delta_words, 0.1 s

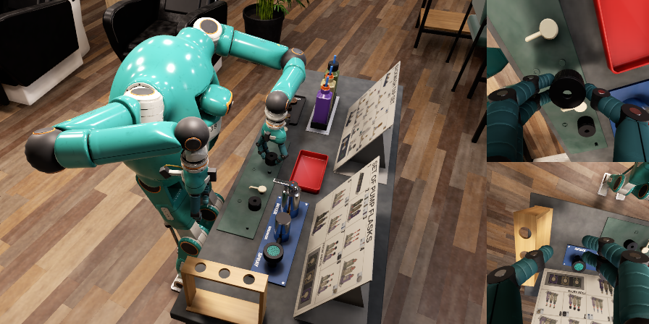R -106 774 658, 0 100 0, 5 0 100, 36, tips 0 -27 145, 12 26 147, -12 26 147. L 101 966 1051, -2 100 2, 74 3 -67, 34, tips 0 27 145, 12 -24 147, -12 -24 146. Base. Camera 1866, 0 69 73, 100 0 0

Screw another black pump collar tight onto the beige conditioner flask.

R right 0 close 1t500500500i500500500m500500500 L right 29 up 24 away 34 ccw 16 close 15t500481494i500516495m500515495 B500500500
